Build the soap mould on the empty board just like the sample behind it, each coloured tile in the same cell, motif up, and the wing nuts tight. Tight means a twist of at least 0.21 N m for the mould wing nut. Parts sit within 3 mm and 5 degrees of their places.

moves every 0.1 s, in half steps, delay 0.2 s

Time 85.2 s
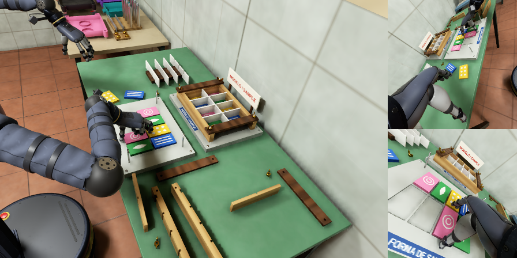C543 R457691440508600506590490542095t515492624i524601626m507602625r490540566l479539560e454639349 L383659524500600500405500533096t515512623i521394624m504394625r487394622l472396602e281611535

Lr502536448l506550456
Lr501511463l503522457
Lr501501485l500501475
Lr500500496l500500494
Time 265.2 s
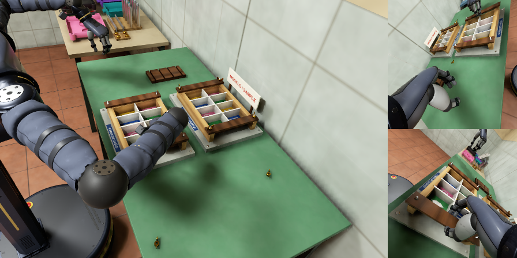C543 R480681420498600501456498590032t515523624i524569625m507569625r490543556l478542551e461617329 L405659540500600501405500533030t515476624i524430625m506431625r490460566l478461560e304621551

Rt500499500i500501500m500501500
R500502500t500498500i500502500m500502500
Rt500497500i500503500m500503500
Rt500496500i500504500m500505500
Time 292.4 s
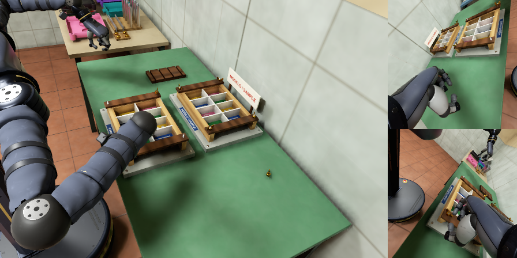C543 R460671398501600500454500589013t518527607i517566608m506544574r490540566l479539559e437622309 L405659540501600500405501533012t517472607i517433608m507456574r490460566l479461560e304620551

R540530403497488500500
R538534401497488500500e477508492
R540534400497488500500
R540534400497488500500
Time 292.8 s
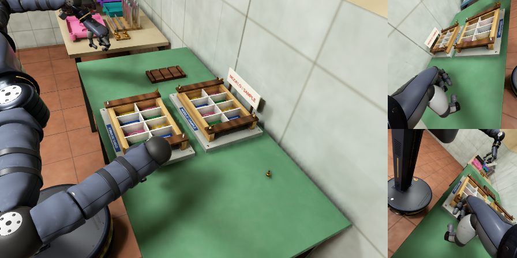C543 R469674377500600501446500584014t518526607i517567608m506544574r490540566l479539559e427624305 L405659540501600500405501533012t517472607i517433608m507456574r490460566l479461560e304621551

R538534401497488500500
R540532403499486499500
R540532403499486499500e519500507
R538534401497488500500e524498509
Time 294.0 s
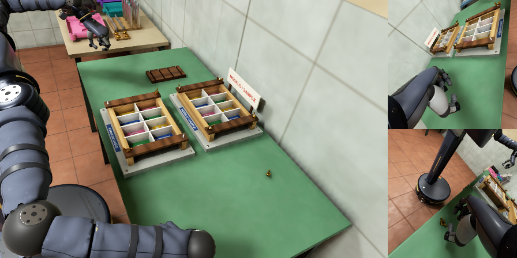C543 R489691325500600500429500570014t518526607i517567608m506544574r490540566l479539559e435623309 L405659540500600500405501533012t517472607i517433608m507456574r490460566l479461560e304620551

hold
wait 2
R501526499500504500500
R500550497500506500500
R500552497500504500500
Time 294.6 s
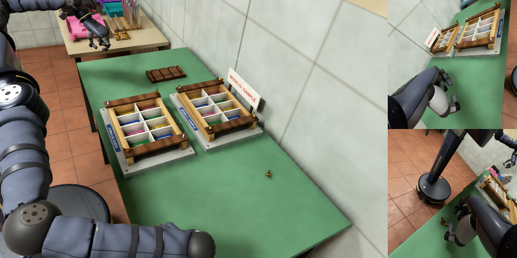C543 R489691324500600500429500570014t518526607i517567608m506544574r490540566l479539559e435623309 L405659540500600500405500533012t517472607i517433608m507456574r490460566l479461560e304620551

R501540499
R500528500
R499516501
hold
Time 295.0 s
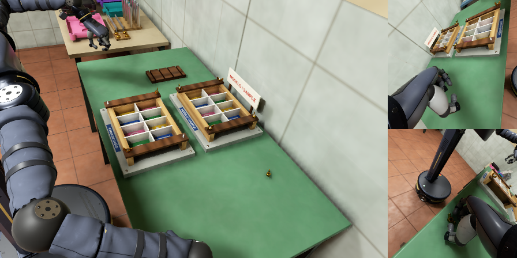C543 R489702324500600499431500573014t518526607i517567608m506544574r490540566l479539559e438623310 L405659540500600500405500533012t517472607i517433608m507456574r490460566l479461560e304620551

R500504500
hold
Rt500505500i500496501
hold
Ri500496501
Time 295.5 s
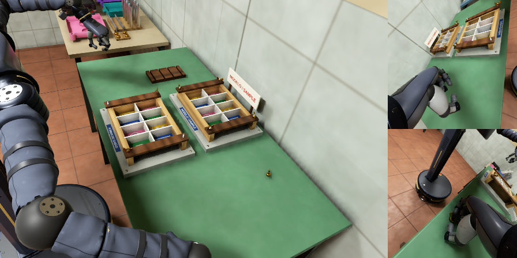C543 R489703324500600499431500573013t518527606i518567607m506544574r490540566l479539559e439622311 L405659540501600500405501533012t517472607i517433608m507456574r490460566l479461560e304620551

Rt500502500i501496501
Rt500502500i501496501
Rt500502500i500496501
Rt500503500i500496500
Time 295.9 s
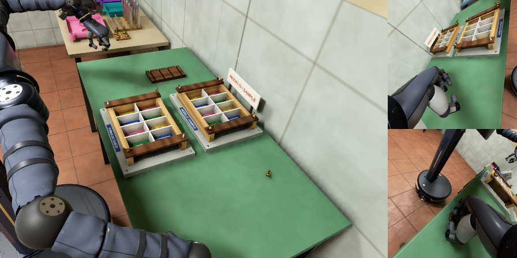C543 R489703324500600500431500573006t518532606i518562607m506544574r490540566l479539559e439622311 L405659540501600500405501533012t517472607i517433608m507456574r490460566l479461560e304620551

Rt500503500i500495500
Rt500500499i500499499
Rt500502498i500497498m500500498r500500498l500500498
Ri501497498m500500497r500500497
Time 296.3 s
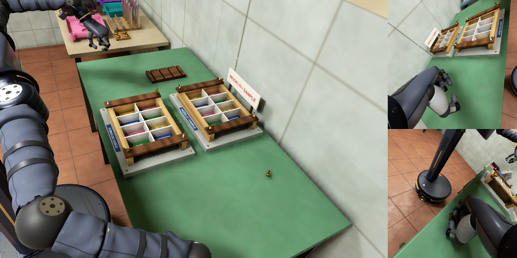C543 R489703324500600500431500573003t517534607i518559608m506544574r490540566l479539559e439622311 L405659540501600500405501533012t517472607i517433608m507456574r490460566l479461560e304620551

R500504497t501503498i501496499m500500497r500500497l501500497
Rt501503499m500500497r500500497
R500504497500500500500m500500497r500500497l501501498
Rt500503499m500500497r500500497l500500498
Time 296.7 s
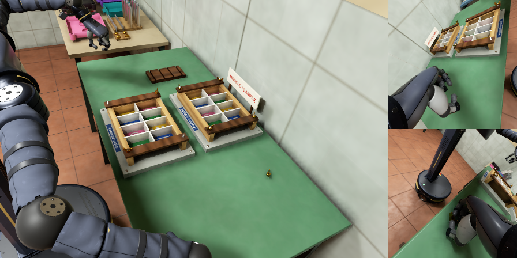C543 R489704324500600500431500573003t518534605i519559606m506544571r490540563l479539557e439622311 L405659540501600500405501533012t517472607i517433608m507456574r490460566l479461560e304620551

Rm500500497r500500497l500500498
R500500497
R499492499m500500497r500501497l500501498
R497480503
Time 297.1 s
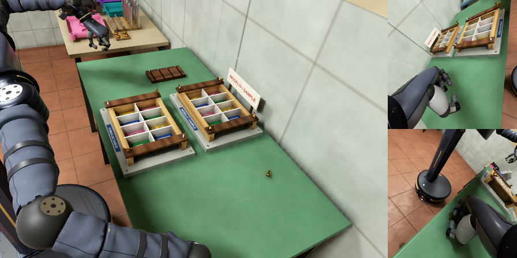C543 R489703324500600500431500573002t518534605i519559607m506544567r490540559l479540554e439622311 L405659540501600500405501533012t517472607i517433608m507456574r490460566l479461560e304620551

R496468510
R489462523500498500500t500504499i500496499m500501498r499501499l500501499
R481460543500496500500
R475462561500496500500e471510487
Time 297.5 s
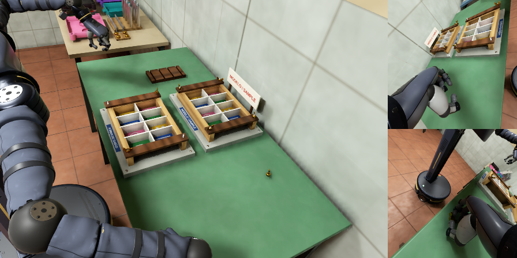C543 R488698326500600500431500573002t518534606i519559607m506544564r490541557l479541552e437623309 L405659540500600500405500533012t517472607i517433608m507456574r490460566l479461560e304620551

R465462577500494500500i501495498r500501499l500501499
R461460587501494501500
R461460590501494501500
R461460590501494501500
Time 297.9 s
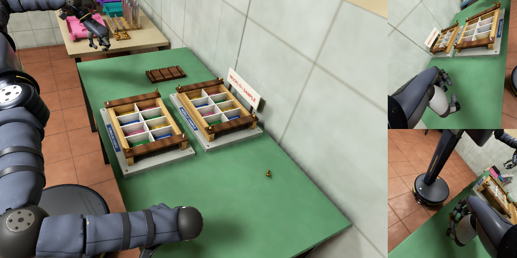C543 R482690340501600499428501569003t517534606i518559608m506545563r490542556l478542551e430624306 L405659540500600500405500533012t517472607i517433608m507456574r490460566l479461560e304620551

R461460590501494501500
R461462590501494501500e511504505
R461462590501494501500
R461460590501494501500
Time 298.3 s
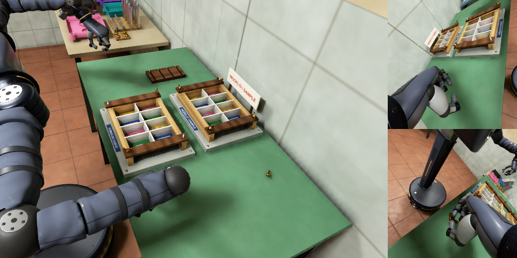C543 R473681360500600499425501566003t517534606i518558608m506545563r490542556l478542551e429623306 L405659540500600500405500533012t517472607i517433608m507456574r490460566l479461560e304620551

R461460590501494501500
R461460590503494500500
R461462590503494500500
R461466590501492501500
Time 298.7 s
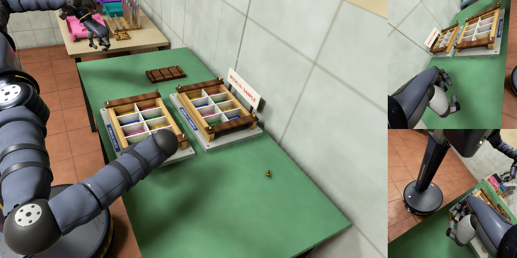C543 R465672381500600499422501562003t517534606i518558608m506545563r490542556l478542551e435623309 L405659540500600500405500533012t517472607i517433608m507456574r490460566l479461560e304620551

R461472593501492501500
R461484596501494501500
R459496596501494501500
R457504597501494501500
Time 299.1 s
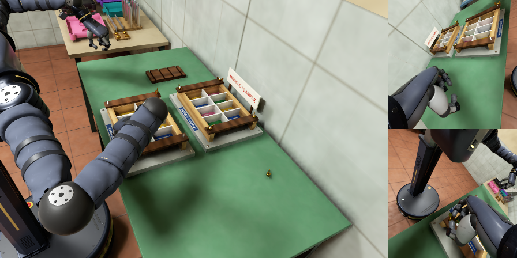C543 R456665401500600500418500558003t517534606i518558608m506545563r490542556l478542551e448619316 L405659540500600500405500533012t517472607i517433608m507456574r490460566l479461560e304620551

R459508599503494500500e569472582
R460510597501492499500e567472592
R460512597501492499500e562480600
R460516597503494500500e554486606
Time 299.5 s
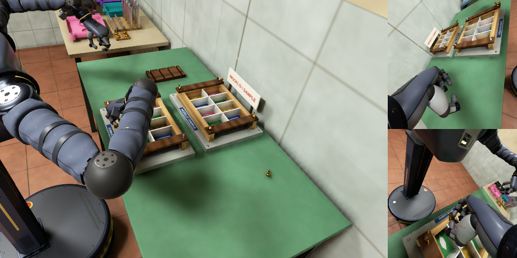C543 R447666423500600499415500553003t517534606i518558608m506545563r490542556l478542551e464614332 L405659540500600500405500533012t517472607i517433608m507456574r490460566l479461560e304620551

R460516597501494501500e545488615
R460516597501494501500e537490618
R460516597503494500500e527494614
R460516597503494500500e517496616
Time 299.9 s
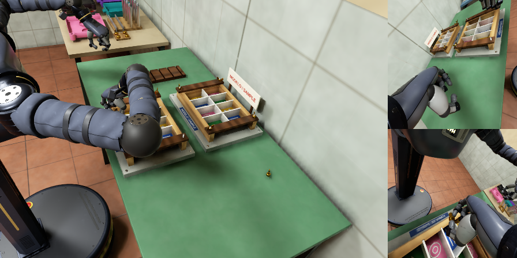C543 R438669444500600499413500549003t517534606i518558608m506545563r490542556l478542551e476610356 L405659540500600500405500533012t517472607i517433608m507456574r490460566l479461560e304621551

R460516597503494500500
R464518587503494500500
R473524569501494499500
R483524547
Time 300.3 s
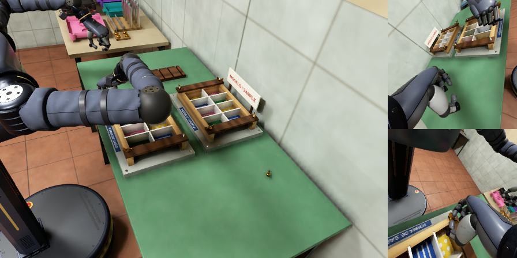C543 R429673465499600500410500544003t517534606i518558608m506545563r490542556l478542551e481609383 L405659540500600500405500533012t517472607i517433608m507456574r490460566l479461560e304620551

R491522524e497508530
R499516510e498506514
R500508503e499500504
hold
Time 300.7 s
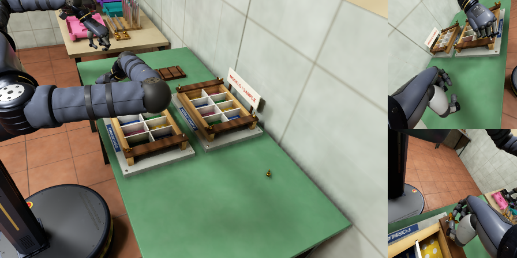C543 R425677474500600500409500542003t517534606i518558608m506545563r490542556l478542551e480612396 L405659540500600500405501533012t517472607i517433608m507456574r490460566l479461560e304620551

hold
hold
hold
R501506501
R501512501
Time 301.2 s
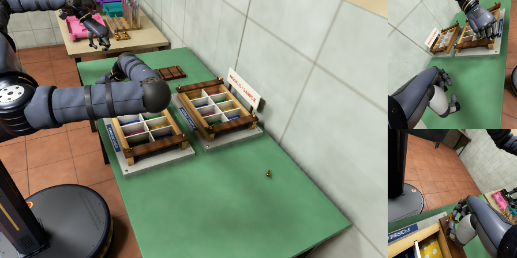C543 R425678474500600500409500542003t517534606i518558608m506545563r490542556l478542551e480612397 L405659540501600500405501532012t517472607i517433608m507456574r490460566l479461560e304621551

R499512501
R499508501
R500506500
R501504499
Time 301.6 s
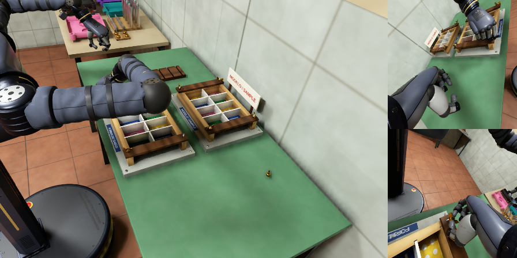C543 R425680474500600500409500542003t517534606i518558608m506545563r490542556l478542551e480613397 L405659540500600500405501533012t517472607i517433608m507456574r490460566l479461560e304621551

R501504499
hold
R500502500
hold
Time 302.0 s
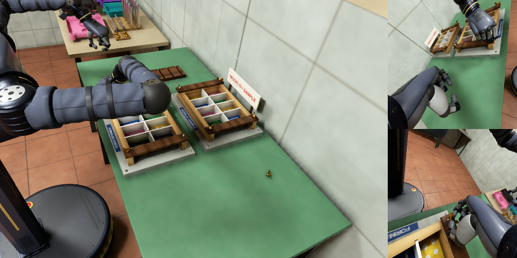C543 R425681474500600500409500542003t517534606i518558608m506545563r490542556l478542551e480614397 L405659540501600500405501533012t517472607i517433608m507456574r490460566l479461560e304621551

hold
hold
Rt502504499i501495497r500501500
hold
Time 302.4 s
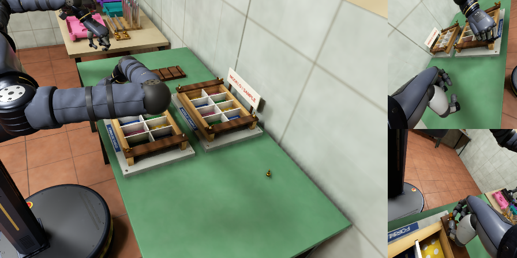C543 R425681474500600500409500542003t517534606i518558608m506545563r490542556l478542551e480614397 L405659540500600500405501533012t517472607i517433608m507456574r490460566l479461560e304621551

hold
R500504500
R500508500
R500508500
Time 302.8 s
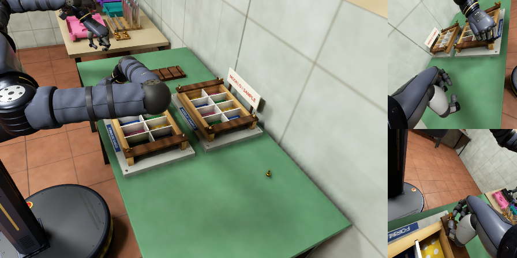C543 R425682474500600500409500542003t519533607i519558607m506545563r490543556l478542551e480614397 L405659540500600500405501533012t517472607i517433608m507456574r490460566l479461560e304621551

R500508500
hold
hold
hold
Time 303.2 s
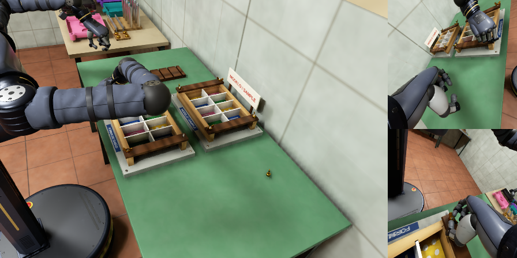C543 R425683474500600500409500542003t519533607i519558607m506545563r490543556l478542551e480615397 L405659540501600500405501533012t517472607i517433608m507456574r490460566l479461560e304621551

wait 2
Rt499502499i500498499
Rt500499500i500499500
Rt500498500i500501500
R500502500t501497501i500503500
Rt500496500i500504500
Rt499496500i499506500m500499503r500499502l500499501
Rm500499506r500500504l501498504
Rm500500506r500499504l500499503
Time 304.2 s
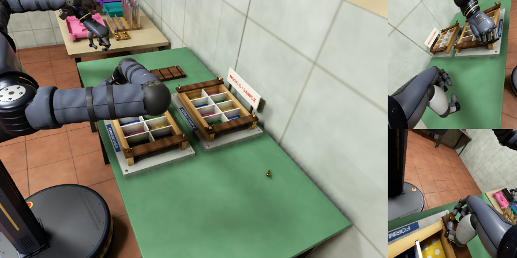C543 R425684474500600500409500542009t519529607i518562607m506545563r490543556l478542551e480615398 L405659540500600500405501533012t517472607i517433608m507456574r490460566l479461560e304621551

Rm500500506r500498506l501498505
Rm500500505r500498505l500500503
Rm500500504r500499504l500500503
Rr500500502l500500502
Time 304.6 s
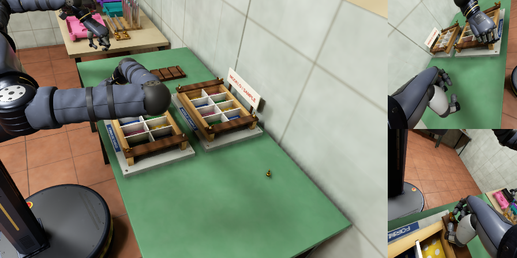C543 R425683474500600500409500542012t518527607i517566607m506544570r490541561l478540555e480615398 L405659540501600500405501533012t517472607i517433608m507456574r490460566l479461560e304621551

Rr500500502
R500486500m500500501
R501462499l501500501
R514446491500506500500e504470473
R535444478500520500500l500499501e504460446
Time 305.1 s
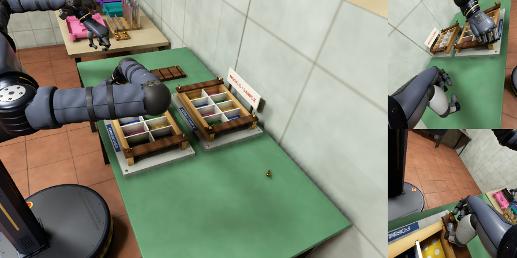C543 R425682474500600500409500542013t518527607i517566607m506544574r490540566l478540559e480615397 L405659540500600500405501533012t517472607i517433608m507456574r490460566l479461560e304621551

R554458466500530500500t499499500i500501501
R563476460500534500500
R567488459500536500500i500501500
R567494459499538501500e494492417
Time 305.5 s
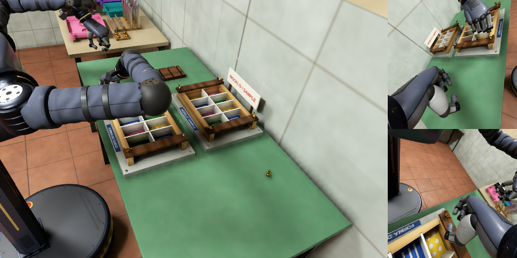C543 R432671470500600500416500554013t518527607i517566607m506544574r490540566l478539560e480608387 L405659540500600500405501533012t517472607i517433608m507456574r490460566l479461560e304621551

R565496460499538501500e490492424
R567496462500536500500e487496427
R565496460500536500500
R567496459499538499500
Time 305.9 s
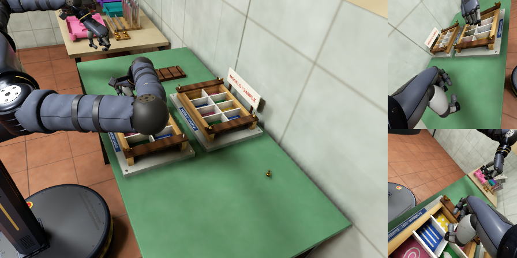C543 R447669461500600500435500576014t517526607i517567608m506544574r490540566l478539560e479606368 L405659540501600500405501533012t517472607i517433608m507456574r490460566l479461560e304620551

R567496459499538499500
R565496460500536500500
R567496462500536500500e477502445
R567498462499538499500e478500451
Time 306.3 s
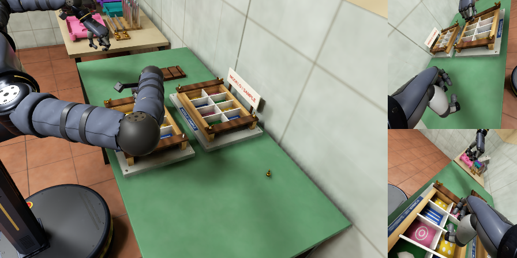C543 R462669452500600500459500591014t517526607i517567608m506544574r490540566l478539560e475607353 L405659540500600500405501533012t517472607i517433608m507456574r490460566l479461560e304620551

R565496460499538499500e478504457
R565496460500536500500e478504460
R567496459500536500500
R567496459499538499500
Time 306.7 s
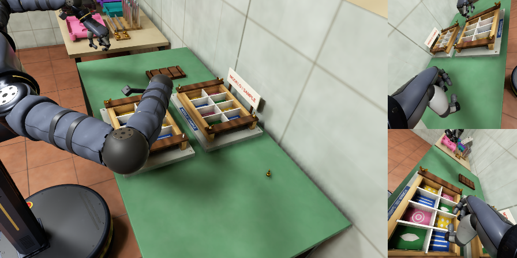C543 R477668443500600500487500599014t517526607i517567608m506544574r490540566l478539560e470608342 L405659540501600500405501533012t517472607i517433608m507456574r490460566l479461560e304620551

R565496460499538499500
R567496462499538499500
R567498462500536500500
R565500460500536500500
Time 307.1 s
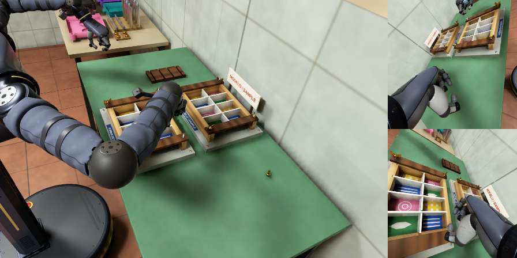C543 R491667434500600500516500599014t517526607i517567608m506544574r490540566l478539560e465610335 L405659540501600500405501533012t517472607i517433608m507456574r490460566l479461560e304621551

R565504460499538499500
R567510459500538497500
R567516459500536500500
R565522460500536500500e499498499
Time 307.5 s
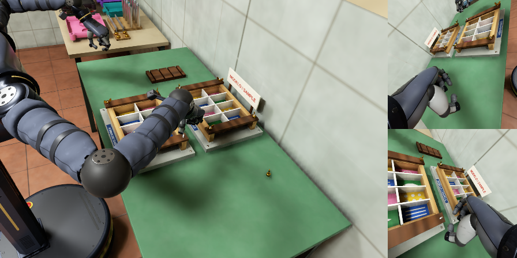C543 R506667425500600500543500590014t517526607i517567608m506544574r490540566l478539560e463612331 L405659540501600500405501533012t517472607i517433608m507456574r490460566l479461560e304621551

R567526462499538499500
R567524462499538499500
R565526460499536499500
R565526460500536497500
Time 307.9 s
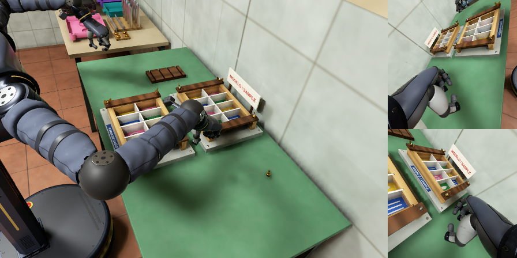C543 R521672416500600500567500574014t517526607i517567608m506544574r490540566l478539560e462612331 L405659540501600500405501533012t517472607i517433608m507456574r490460566l479461560e304620551

R565524460501538499500
R565524460500538500500
R567524462499538499500e518492528
R567526462499538499500
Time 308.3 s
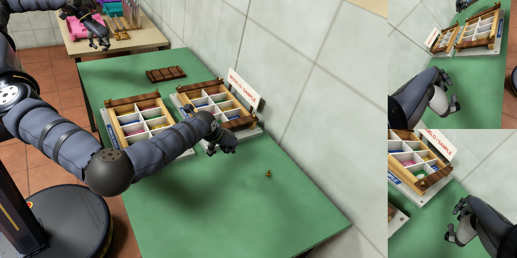C543 R536677407500600501585500552014t517526607i517567608m506544574r490540566l478539560e465613333 L405659540501600500405501533012t517472607i517433608m507456574r490460566l479461560e304620551

R567522462499538499500
R565524460500536500500
R561524462500534500500
R550520468499530499500
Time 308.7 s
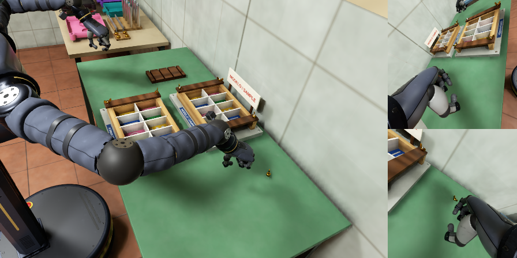C543 R551683398500600500597500525014t517526607i517567608m506544574r490540566l478539560e469612340 L405659540501600500405501532012t517472607i517433608m507456574r490460566l479461560e304621551

R538514478500522497500
R525508485500514497500
R514504491499508499500
hold
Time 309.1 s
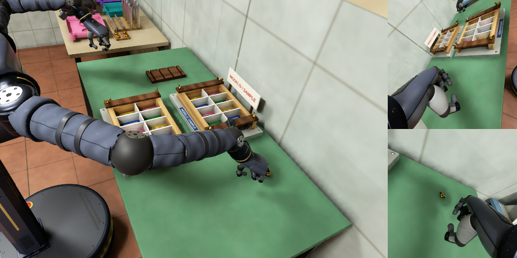C543 R562688391500600500600500503014t517526607i517567608m506544574r490540566l478539560e473614348 L405659540501600500405501533012t517472607i517433608m507456574r490460566l479461560e304621551

hold
R500500500500500500500
hold
hold
B504500500
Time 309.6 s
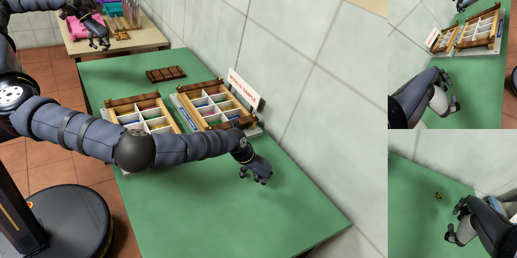C543 R564688390500600500600500499014t517526607i517567608m506544574r490540566l478539560e474615349 L405659540500600500405501533012t517472607i517433608m507456574r490460566l479461560e304621551

B517500500
B532500500
B543500500
B546500500
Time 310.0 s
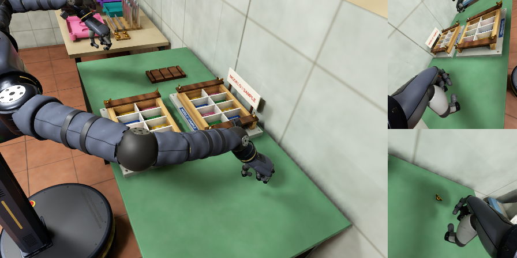C543 R567687392501600500600499499014t517526607i517567608m506544574r490540566l478539560e476615351 L408658542501600500405501533012t517472607i517433608m507456574r490460566l479461560e307621553

B541500500
B529500500
B513500500
hold
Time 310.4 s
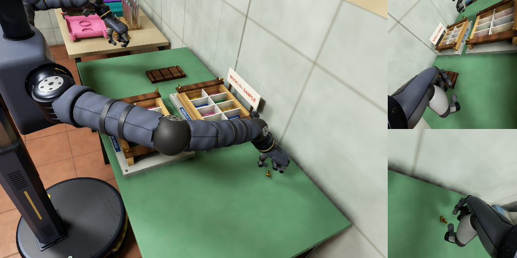C543 R584689404500600500600500500014t517526607i517567608m506544574r490540566l478539560e492615362 L425660554500600500405500533012t517472607i517433608m507456574r490460566l479461560e322621564

hold
hold
hold
hold
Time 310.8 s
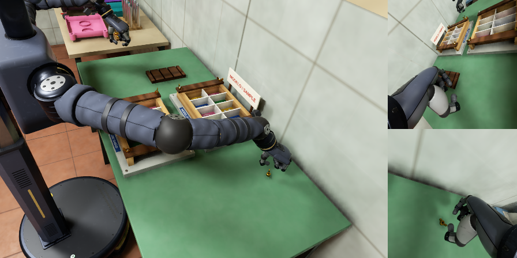C543 R584688404501600500600499499014t517526607i517567608m506544574r490540566l478539560e494615364 L425659554501600500405501533012t517472607i517433608m507456574r490460566l479461560e324621566

hold
hold
hold
hold
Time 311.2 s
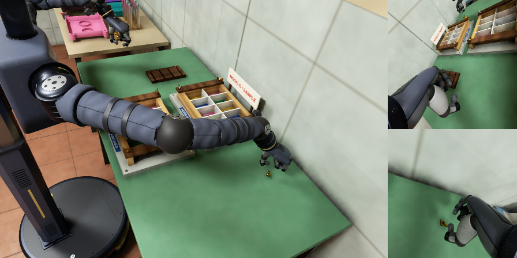C543 R584688404500600500600500500014t517526607i517567608m506544574r490540566l478539560e494615364 L425659555500600500405501533012t517472607i517433608m507456574r490460566l479461560e324621566

R500506500
R501512499
R501514499
R500512500
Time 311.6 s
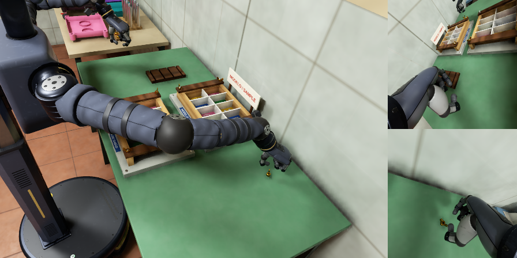C543 R584689404500600500600500500014t517526607i517567608m506544574r490540566l478539560e494615364 L425659555500600500405500533012t517472607i517433608m507456574r490460566l479461560e324621566

R500508500
hold
hold
hold
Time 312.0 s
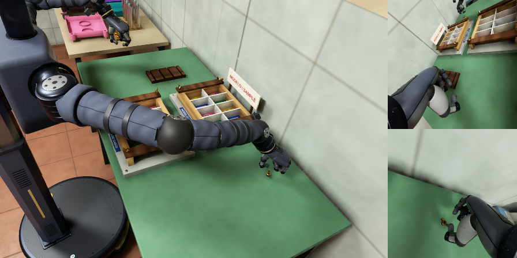C543 R585691404500600500600500500014t517526607i517567608m506544574r490540566l478539560e495616365 L425659555500600500405500533012t517472607i517433608m507456574r490460566l479461560e324621566

hold
R499524499500504503500
R497548497500508503500e506526511
R499552499
R500542500
